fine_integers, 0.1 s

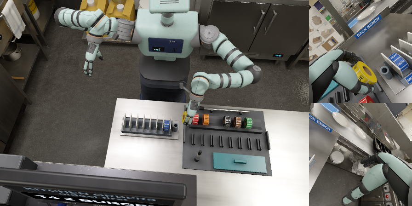R 397 -300 363, 0 0 -100, 92 -39 0, 81, tips 13 -10 103, 18 89 104, 3 90 105. L 505 126 142, -1 -18 -98, -100 1 0, 52, tips 12 -6 105, 20 -71 105, 5 -71 105. Base. Camera 1071 10 1249, -50 -4 -87, -8 100 0
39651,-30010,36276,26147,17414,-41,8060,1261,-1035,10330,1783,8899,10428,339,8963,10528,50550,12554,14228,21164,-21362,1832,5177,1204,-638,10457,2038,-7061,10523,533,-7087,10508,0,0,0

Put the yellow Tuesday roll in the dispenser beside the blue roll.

39653,-30038,36266,26153,17423,-34,8060,1258,-1031,10331,1785,8896,10429,337,8960,10529,50998,7139,14186,20992,-21174,2121,3721,1404,-2838,10157,1878,-6009,10447,504,-6001,10312,-3,7,0
